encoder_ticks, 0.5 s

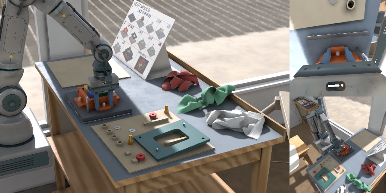R joints -3 8 -10 131 3 41 81, 406 -38 886, 0 1 -100, -100 1 0, 43. Torso joints 427. Base. Camera -124 -1539 1674, 38 82 -43, 91 -43 0
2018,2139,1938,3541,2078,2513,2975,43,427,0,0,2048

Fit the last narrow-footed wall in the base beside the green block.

2019,2145,1938,3543,2079,2506,2974,58,427,0,0,2048
